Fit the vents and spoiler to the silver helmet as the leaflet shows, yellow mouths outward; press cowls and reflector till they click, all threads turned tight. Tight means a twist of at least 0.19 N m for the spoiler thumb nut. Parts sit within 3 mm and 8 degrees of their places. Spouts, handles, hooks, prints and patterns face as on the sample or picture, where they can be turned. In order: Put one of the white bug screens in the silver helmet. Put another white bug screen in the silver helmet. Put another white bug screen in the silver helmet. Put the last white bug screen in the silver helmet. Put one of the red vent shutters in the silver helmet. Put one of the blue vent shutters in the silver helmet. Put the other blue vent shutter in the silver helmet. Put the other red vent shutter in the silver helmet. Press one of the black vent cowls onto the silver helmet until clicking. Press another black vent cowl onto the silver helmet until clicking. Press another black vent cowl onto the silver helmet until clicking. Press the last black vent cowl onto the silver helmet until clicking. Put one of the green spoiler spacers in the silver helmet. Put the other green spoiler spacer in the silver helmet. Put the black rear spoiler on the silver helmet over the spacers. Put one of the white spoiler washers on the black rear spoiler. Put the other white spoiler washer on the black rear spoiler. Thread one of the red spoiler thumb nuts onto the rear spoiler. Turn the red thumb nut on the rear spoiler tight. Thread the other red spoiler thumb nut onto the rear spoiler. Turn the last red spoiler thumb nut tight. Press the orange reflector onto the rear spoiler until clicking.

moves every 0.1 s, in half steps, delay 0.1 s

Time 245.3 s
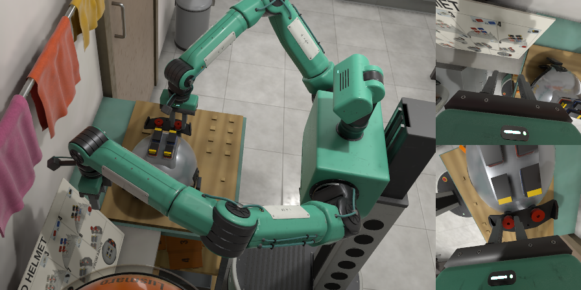C548 R492773509500600500402500519036e557689570 L445759424500600500510500600045e526710379

R504498502500494500500
R504496502500470500500
R504496502500440500500
R502498502498412500500
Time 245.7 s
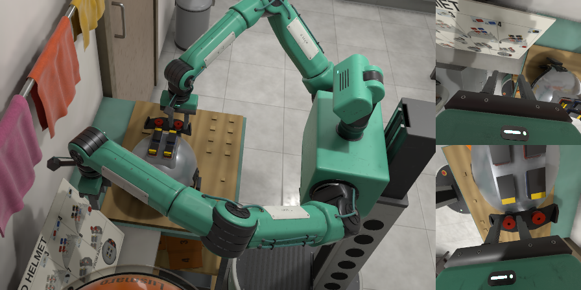C548 R493773508501600500400501498036e556691572 L445759424500600500510500600045e526710379

R502498502498392500500
R504500504498382502500
R504498502498380502500
R504498502498380502500e479540523
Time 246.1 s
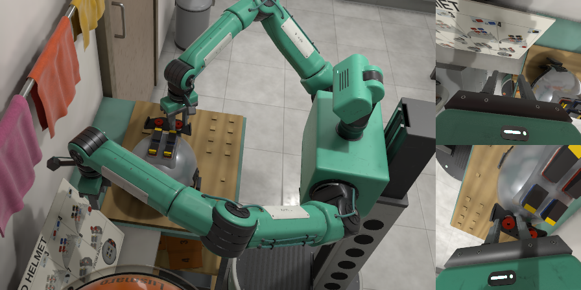C548 R493773509501600500433500426036e551699580 L445759424500600500510500600045e526710379

R502498502500380502500
R502500502500382502500
R502500502498382500500
R502500504498380500500e482538515
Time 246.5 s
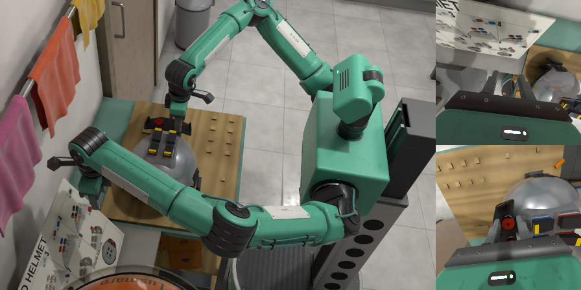C548 R493773509500600500513500401036e548707584 L445759424500600500510500600045e526710379

R502498504498380500500
R504498502500380502500
R502498502498382502500
R500498502498382500500e484534507
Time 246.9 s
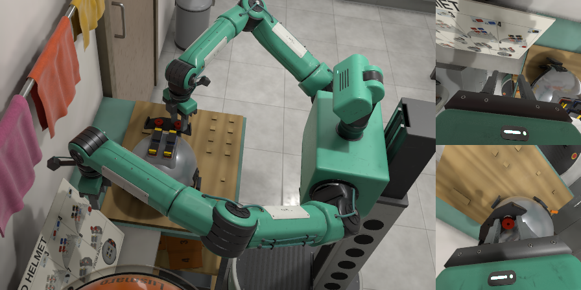C548 R493773509500600500584500446036e545715587 L445759424500600500510500600045e526710379

R500498502500382500500
R502498500500380500500
R502500500498380500500e486532504
R500500500498380500500
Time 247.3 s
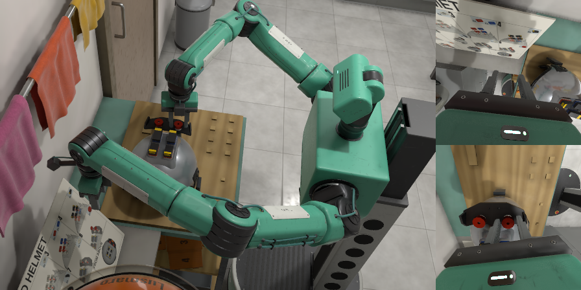C548 R493773509500600500596500529036e542721589 L445759424500600500510500600045e526710379

R502498500498380502500
R502500500500380502500e488528500
R502498500500380500500
R502498500500380500500
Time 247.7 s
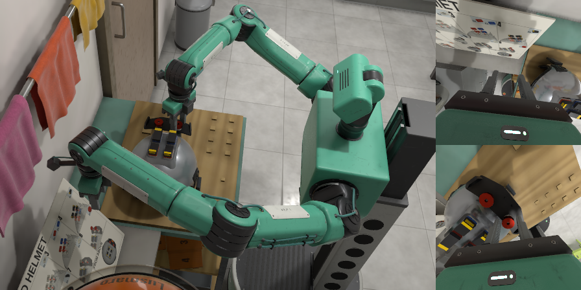C548 R492773509500600500540500592036e540726589 L445759424500600500510500600045e526709379

R502500500498384500500e490526498
R502500500500404500500
R502498500500426500484
R502498500500458500500
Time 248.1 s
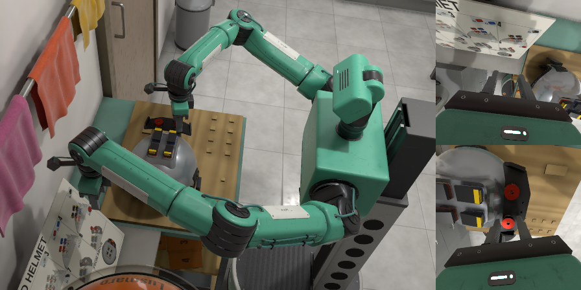C548 R492773509500600500471500596027e539731589 L445759424500600500510500600045e526710379

hold
hold
R502498502498500500492
hold
hold
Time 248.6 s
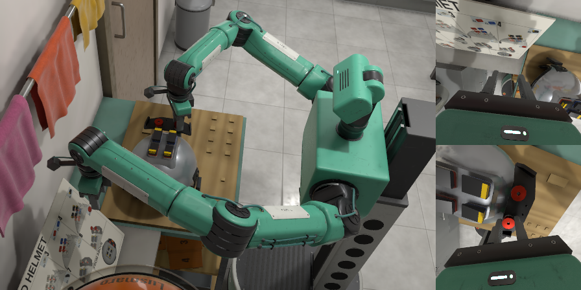C548 R492773509500600500464500593027e539731589 L445759424500600500510500600045e526710379

R502498502500530500500
R502500502500562500500
R502500502500590500500e506482500
R502500502500608500500
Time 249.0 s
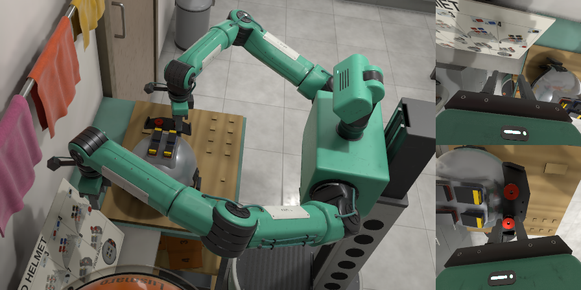C548 R492773509500600500502500600027e539729589 L445759424500600500510500600045e526710379

R502500502502618500500
R504500500502618500500
R504500500502618500500e508474494
R502500500502618500500
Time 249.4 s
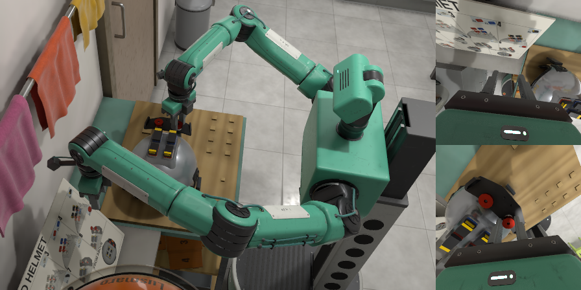C548 R492773509500600500577500564027e541724589 L445760424500600500510500600045e526710379

R502500500502620500500
R502500500502620498500e506472488
R502500500502620498500
R502500500502618498500
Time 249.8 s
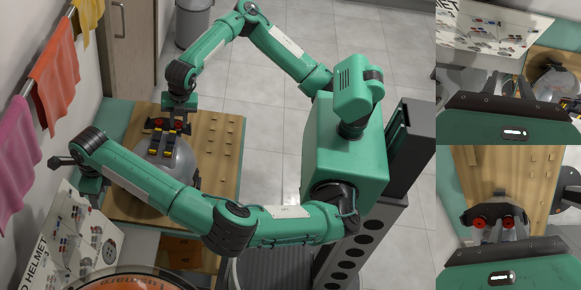C548 R492773509500600500599500483027e543717588 L445759424500600500510500600045e526710379

R502500500500620498500e508472488
R502500500500620498500
R502500500500620498500
R502500500500620498500e509470482
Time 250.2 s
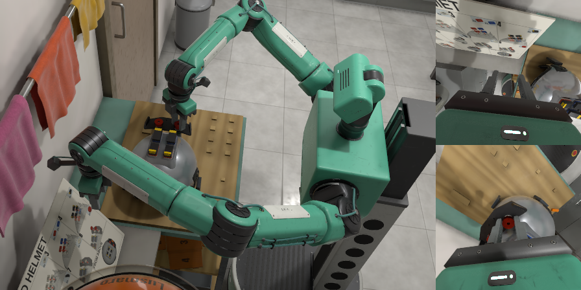C548 R493773509500600500552500414027e546711586 L445759424500600500510500600045e526710379

R502500500500620498500
R502500500502618498500
R500500500502618500500
R500500500502620500500e513464474
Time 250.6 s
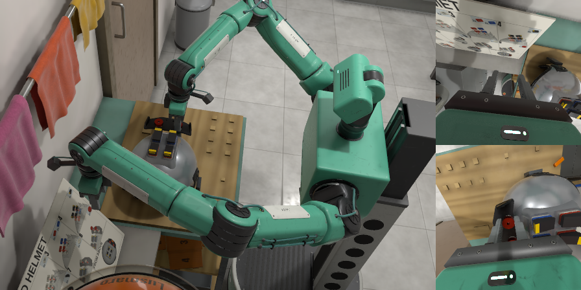C548 R493773509500600500469500405027e549704582 L445759424500600500510500600045e526710379

R500500500502620500500
R502500500502620498500
R502500500502620498500e515462466
R502500502502616498500
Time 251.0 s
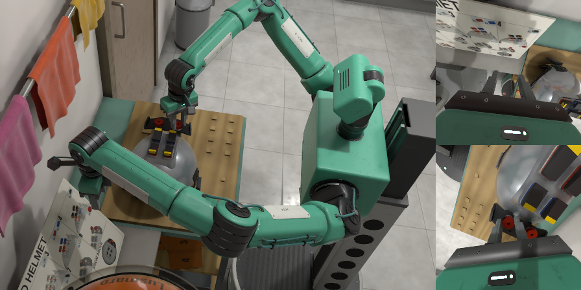C548 R492773509500600499407499463027e553695577 L445759424500600500510500600045e526710379

R502500502502596498500
R502500502502574498500
R502500502502542498500
hold
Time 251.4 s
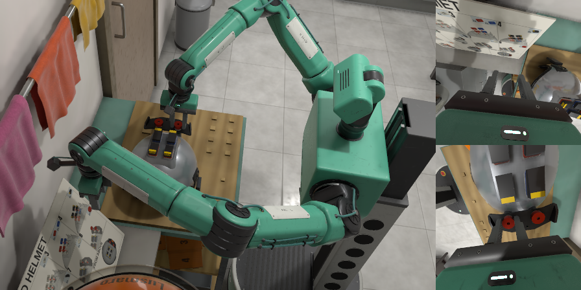C548 R492773509499600500401499516027e556690572 L445759424500600500510500600045e526710379

hold
hold
R502498502500500498510
R504498502500494498509
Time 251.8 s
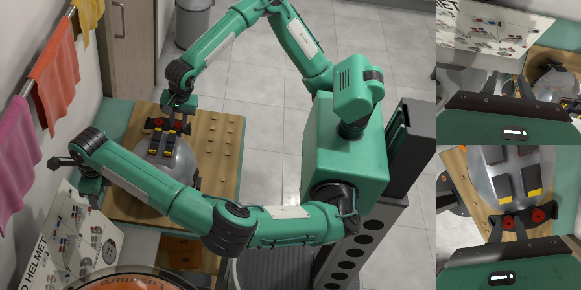C548 R492773509500600500402500518037e556690572 L445759424500600500510500600045e526710379

R504498500500472500500
R504498500500444500500
R504498502500418500500
R502498502498398500500e479536527
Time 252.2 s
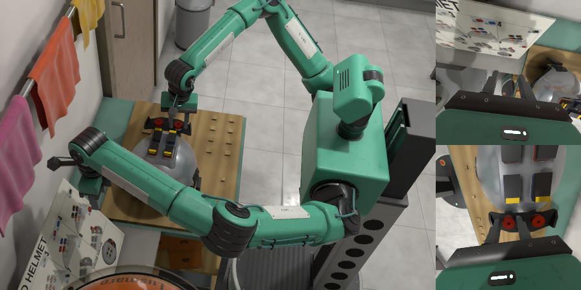C548 R493773509500600500402500481036e554694575 L445759424500600500510500600045e526710379

R502498502498390500500
R504498500498388500500
R504500500498388502500
R502500502500388502500
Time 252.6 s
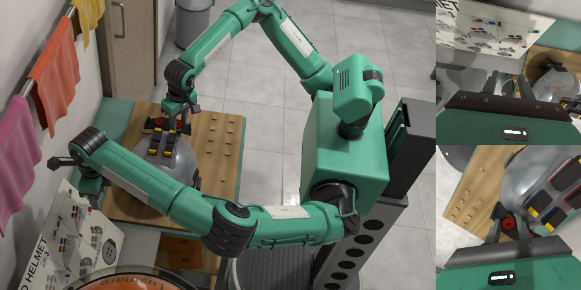C548 R493773509500600500445500416036e550701581 L445759424500600500510500600045e526710379

R502498502500388502500e483536517
R504498502498390500500
R504498502498388500500
R502500504500388500500e484536513
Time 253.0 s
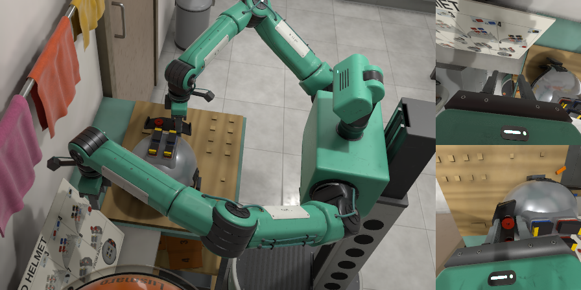C548 R493773509500600500523500403036e547709585 L445759424500600500510500600045e526710379

R502500502500388502500
R502498500498388502500
R502498502498388500500e486532508
R500498504500390500500
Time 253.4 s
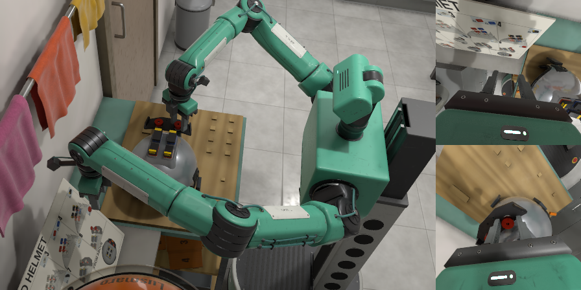C548 R493773509500600500586500449036e544715587 L445759424500600500510500600045e526710379

R500498502500388500500
R502500500498388500500
R502500500498388500500e488528504
R502500502500388500500
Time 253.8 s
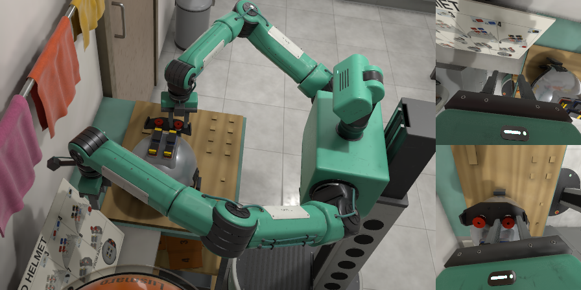C548 R492773509500600500596500528036e542722589 L445759424500600500510500600045e526710379

R502498500500390502500
R502498500498388500500e490528502
R502498500498388500500
R502498500500388500500
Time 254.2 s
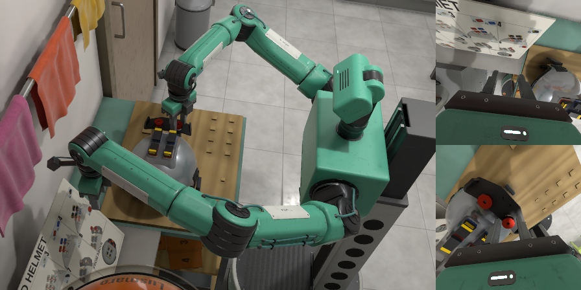C548 R492773509500600500546500589036e540727589 L445760424500600500510500600045e526710379

R502500500500388500500e490522496
R502500500500392500500
R502498500498408500500
R502498500498430500484
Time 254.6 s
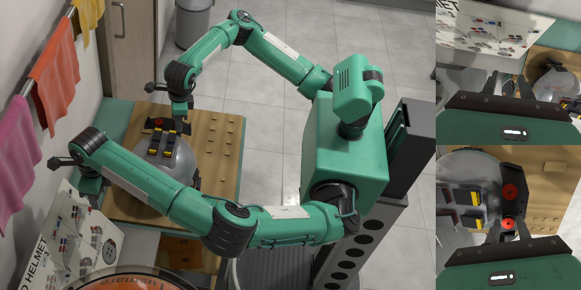C548 R492773509500600500473500596036e539731589 L445759424500600500510500600045e526710379

R502498500500462502500
hold
hold
R502500500500500500492
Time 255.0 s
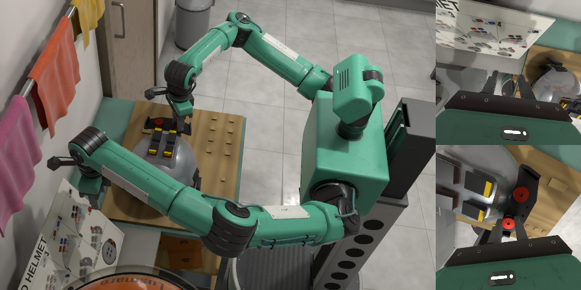C548 R492773509500600500457500590026e538732589 L445759424500600500510500600045e526710379

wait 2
R504500502500528500500
R504500502500556500500
R504500502502584500500e504482498
R502500502502602500500
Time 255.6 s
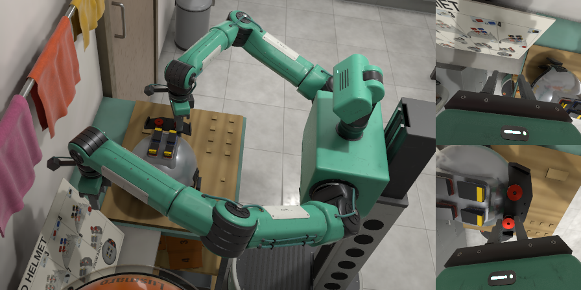C548 R492773509500600500491500600026e539730590 L445759424500600500510500600045e526710379

R502500502502610500500
R504500502502610500500e506480496
R504500500502612500500
R504500500502612498500e506474492
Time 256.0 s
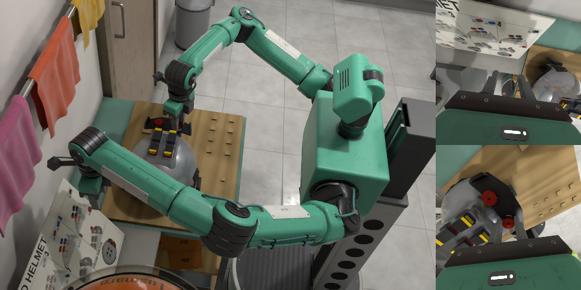C548 R492773509499600500566501575026e541725589 L445760424500600500510500600045e526710379

R504500500502612498500
R504500500502612498500
R504500500502612498500
R504500500502612498500e508474490
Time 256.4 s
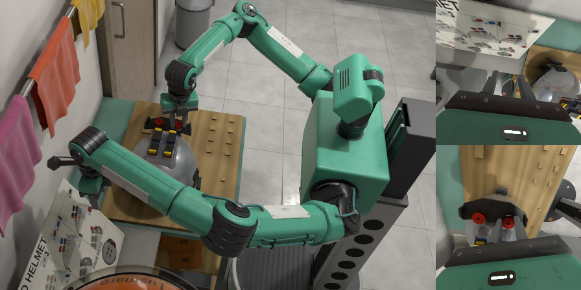C548 R492773509500600500600500505026e543720589 L445759424500600500510500600045e526709379

R504500500502612498500
R502500500500610498500
R502500500500612498500e508472488
R502500498500612500500
